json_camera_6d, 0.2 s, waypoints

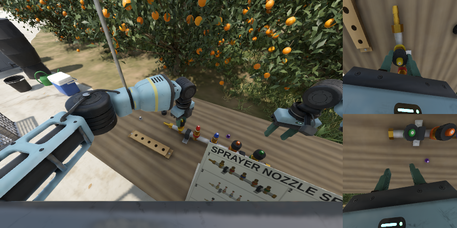R 432 87 474, 0 69 72, -96 -21 19, 51. L 52 43 597, 0 69 72, 74 -48 46, 34. Base. Camera 568, 0 -69 -72
{"right": {"position": [0.432, 0.087, 0.474], "rotation": [-0.282, 0.691, -0.665, -0.959, -0.205, 0.193], "gripper": 0.051}, "left": {"position": [0.052, 0.043, 0.597], "rotation": [-0.668, -0.536, 0.515, 0.744, -0.482, 0.462], "gripper": 0.034}, "base": [0.000, 0.000, 0.000]}

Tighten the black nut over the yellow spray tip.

{"right": {"position": [0.433, 0.087, 0.474], "rotation": [-0.282, 0.691, -0.665, -0.959, -0.205, 0.193], "gripper": 0.051}, "left": {"position": [0.053, 0.044, 0.597], "rotation": [-0.258, -0.697, 0.670, 0.966, -0.187, 0.178], "gripper": 0.024}, "base": [0.000, 0.000, 0.000]}
